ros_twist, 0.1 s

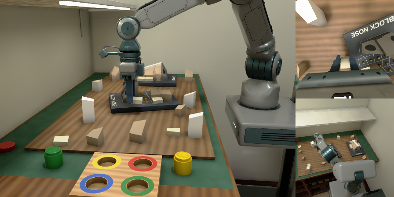R 540 261 70, 0 1 -100, 1 -100 -1, 27. Base. Camera 371 1103 334, 13 -95 -30, -99 -13 0

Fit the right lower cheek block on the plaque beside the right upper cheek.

twist: {linear: {x: -0.051, y: -0.177, z: 0.019}, angular: {x: 0.03, y: 0.01, z: 0.74}}
gripper: {position: 0.001}
cmd_vel: {linear: {x: 0.000, y: 0.000}, angular: {z: 0.00}}
